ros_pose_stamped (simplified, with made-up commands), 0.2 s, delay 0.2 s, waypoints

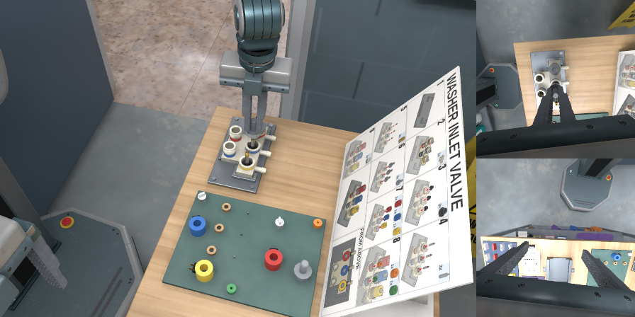R 475 -277 238, 0 0 -100, 0 100 0, 128. L 578 262 101, -1 0 -100, 98 18 -1, 13. Camera 777 -346 776, -23 59 -78, 93 36 0
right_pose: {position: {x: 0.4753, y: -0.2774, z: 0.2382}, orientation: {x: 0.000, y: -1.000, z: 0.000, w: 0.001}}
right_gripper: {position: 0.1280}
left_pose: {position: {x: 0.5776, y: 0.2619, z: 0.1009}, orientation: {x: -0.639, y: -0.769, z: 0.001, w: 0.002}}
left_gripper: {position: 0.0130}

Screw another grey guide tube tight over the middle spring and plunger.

right_pose: {position: {x: 0.4750, y: -0.2774, z: 0.2384}, orientation: {x: 0.000, y: -1.000, z: 0.000, w: 0.001}}
left_pose: {position: {x: 0.5775, y: 0.2616, z: 0.0890}, orientation: {x: -0.641, y: -0.767, z: 0.000, w: 0.003}}
left_gripper: {position: 0.0000}
